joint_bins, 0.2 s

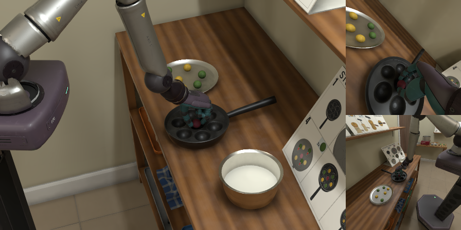R joints -43 64 -11 107 -13 -29 20, 455 282 40, 0 0 -100, 81 58 0, 19, tips 15 29 124, 24 61 126, 6 64 125, -10 42 57, -22 41 52. Torso joints 821. Camera 619 -1037 1120, -14 77 -62, 99 12 -7

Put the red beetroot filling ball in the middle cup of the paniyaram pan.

129 123 128 130 126 130 128 10 128 126 128 128 128 128 128 128 128 128 128 128 128 128 128 128
